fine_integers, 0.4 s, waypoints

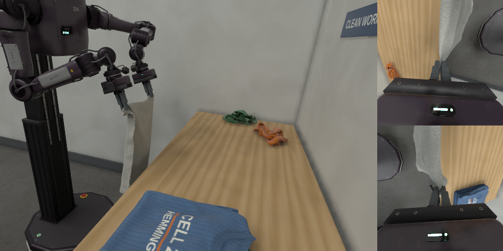R 467 -124 1086, 34 0 -94, 94 0 34, 5. L 470 119 1088, 34 0 -94, -94 0 -34, 4. Base. Camera 956 -931 1372, -24 90 -36, 96 28 7
46719,-12356,108605,20371,20310,3551,539,46984,11878,108816,-20278,20327,-3591,404,0,0,0

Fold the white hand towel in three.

46699,-12361,108629,20394,20304,3537,325,46964,11874,108835,-20250,20364,-3584,0,6,16,0
